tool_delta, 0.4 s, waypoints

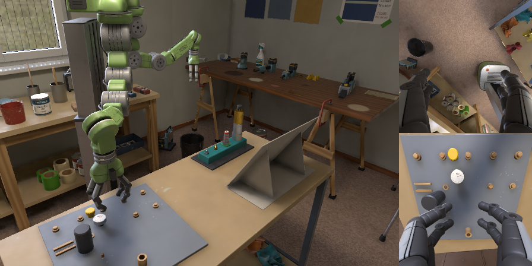R -264 596 729, 0 100 1, 77 -1 63, 48, tips 18 -32 147, 18 32 147, -18 32 147, -18 -32 147. L -28 518 1902, 0 100 0, 4 0 -100, 126, tips 18 74 147, 18 -74 147, -18 -74 147, -18 74 147. Base. Camera 751, 1 44 90, 100 -2 0

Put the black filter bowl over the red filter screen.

R502398523501500490501t500500500i500500500m500500500r500500500 L500501500 B500500500
